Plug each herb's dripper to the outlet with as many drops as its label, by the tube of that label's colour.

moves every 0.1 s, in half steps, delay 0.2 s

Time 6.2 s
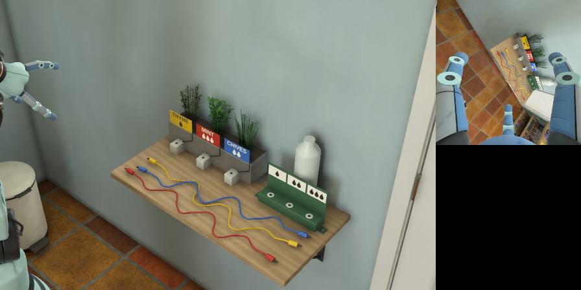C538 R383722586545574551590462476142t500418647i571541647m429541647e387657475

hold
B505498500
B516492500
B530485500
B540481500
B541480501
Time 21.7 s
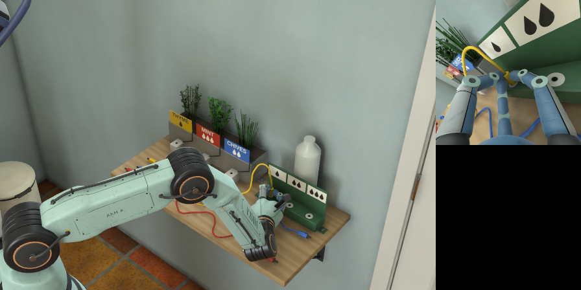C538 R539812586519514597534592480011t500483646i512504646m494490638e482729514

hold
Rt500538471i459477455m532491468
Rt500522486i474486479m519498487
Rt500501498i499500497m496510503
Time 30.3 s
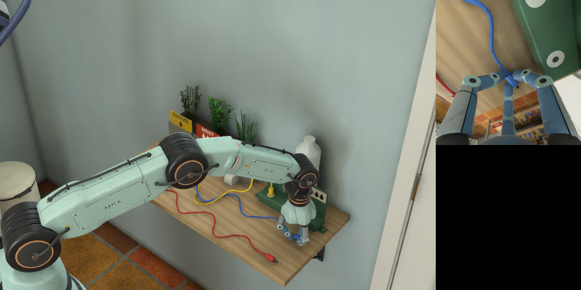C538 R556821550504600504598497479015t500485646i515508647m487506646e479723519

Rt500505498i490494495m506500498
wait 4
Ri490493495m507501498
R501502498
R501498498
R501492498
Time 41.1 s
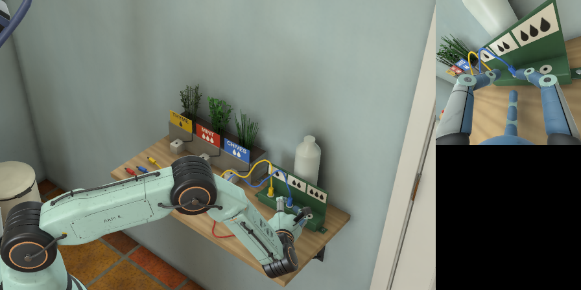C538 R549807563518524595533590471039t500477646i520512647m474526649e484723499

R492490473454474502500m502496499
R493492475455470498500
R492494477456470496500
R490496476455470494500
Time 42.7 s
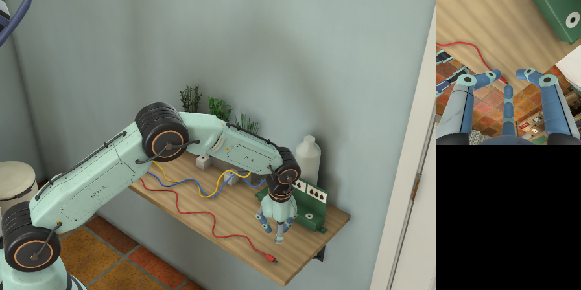C538 R539807539501600506590501456030t500477646i520512647m480512647e468697512

R486520466500480500500
R488516473500490500500
hold
hold
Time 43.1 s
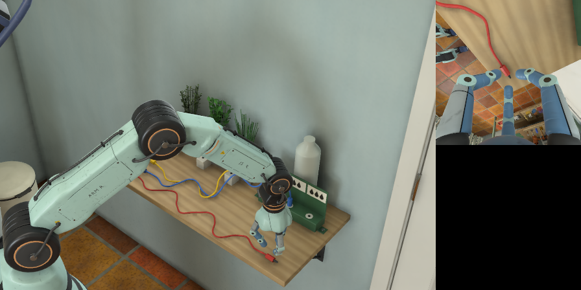C538 R536811532503600504598498479030t500477646i520512647m480512647e467695510

R500500500
hold
R499508502
R496522505
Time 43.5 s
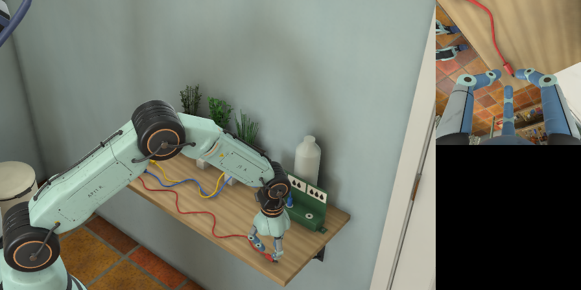C538 R535811530503600504598498480030t500477646i520512647m480512647e467694509

R496534505
R497536503
R497532501
R497526501
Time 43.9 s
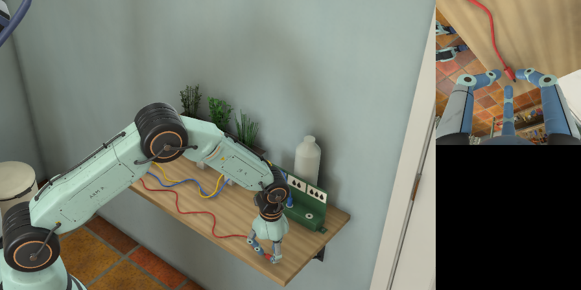C538 R534818531503600504598498480030t500477646i520512647m480512647e469697510

R500516500
R500508500
R500506500
Rm499500500
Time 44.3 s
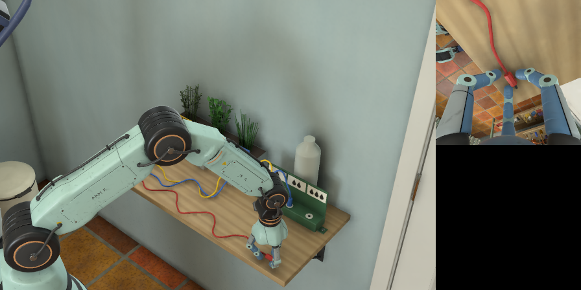C538 R534821531503600504598498480029t500477646i520512647m481511646e470699511

hold
Rt500504500i496498500m503498500
hold
Ri496497500
Rt500504500i496497500m503498500
Rt500504500i496497500m503498500
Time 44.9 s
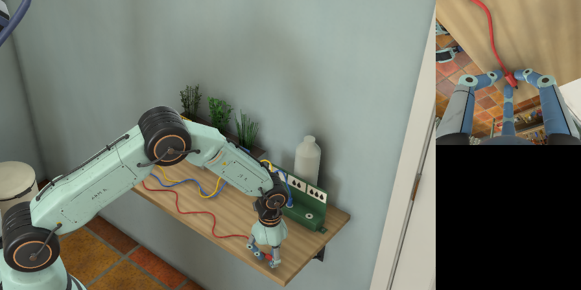C538 R534821531503600504598498480024t500480646i517510647m482510646e470699511

Ri499500500m504498501
Rt500499500i498499499m501500500
Rt500503499i494497497m504498498
Rt500506497i489494495m508496496
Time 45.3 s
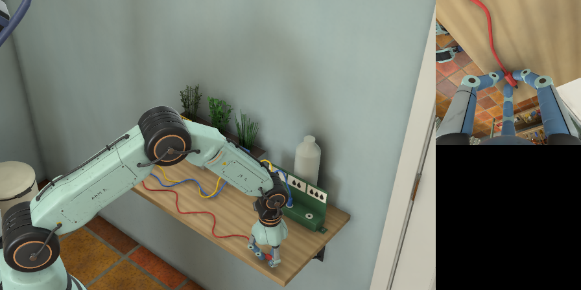C538 R534821531503600504598498480020t500483647i516509647m484509647e470699511

R499506502500502500500t500507497i489494495m509496496
Ri490494495
Rm506499498
Rm506500498
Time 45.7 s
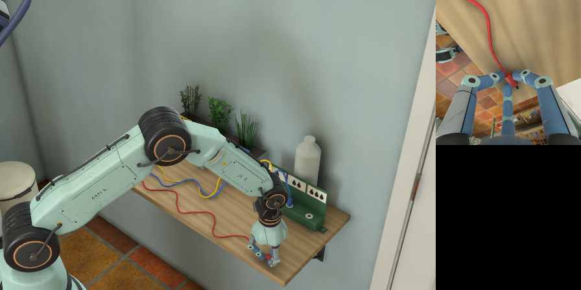C538 R534821531503600504598498479015t500484645i514508646m486506645e470699511

hold
hold
Ri491493495m506501498
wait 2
R500502500
R500498500i491492495
R501492498
R499484497
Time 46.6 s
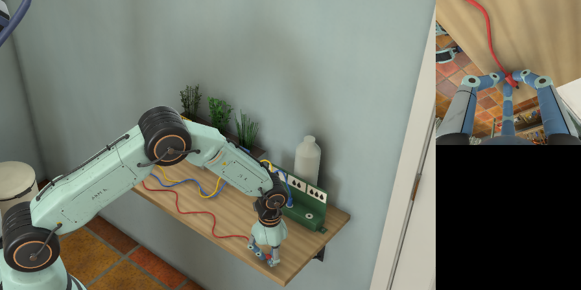C538 R534821531503600504598498479015t500485645i514508646m487506645e470699511

R499478497t500502499i494494496m502503499
R498470499
R497466497t500503499i492496497m503498499
R497462497
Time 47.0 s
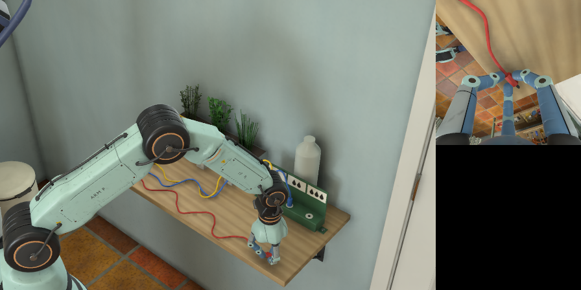C538 R534817531503600504598498479016t500484645i515507647m487508645e469696510

R497468497
hold
hold
hold
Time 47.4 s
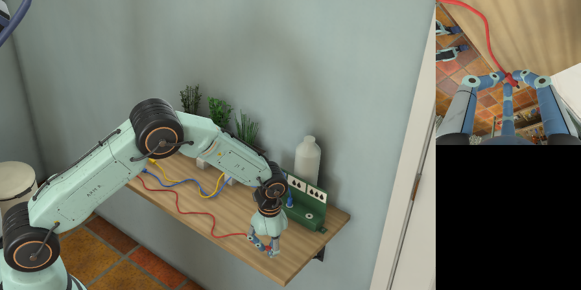C538 R533811530503600504598498479015t500484646i515508647m487506645e466693509

hold
R512488514500510500500t500506498i490494495m506498497
R523478527500522500500i489494495m507498497
R528478531503534503500
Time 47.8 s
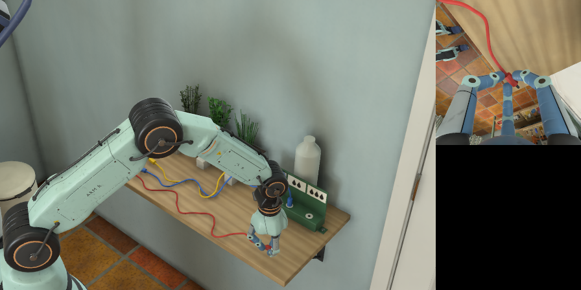C538 R533810530503600504598498478015t500484646i515508647m487506645e466693510

R527480529508540508500t500507497i488493494m507497497
R527482524518540514500
R526486522526536520500t500508497i486492493m508497496
R524490519532534522500t500509496i485491492m510497495
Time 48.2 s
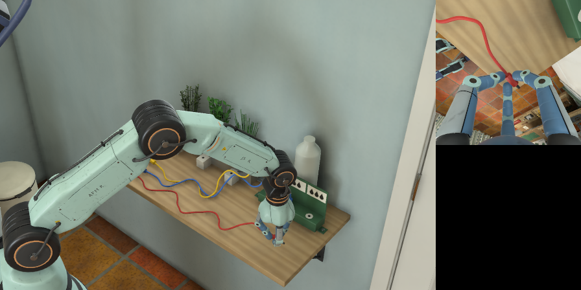C538 R539806536501600506591501457013t500485646i514509647m488505645e468696511

R523492518536534522500i484490491m510497495
R522492520539532521500t500509496
R523494518539532516500
R521498518539532515500
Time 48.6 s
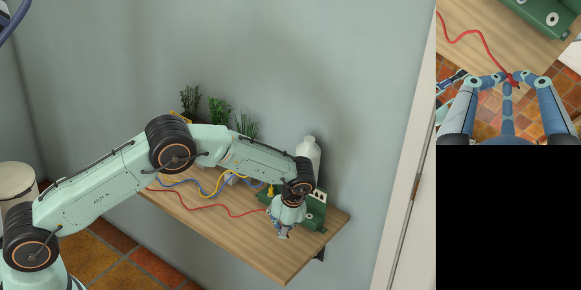C538 R544803541490595529574526438012t500486646i514509647m489504644e474703506

R520498519542532514500
R519500521542532509500
R519502521541532506500
R519504521542532505500
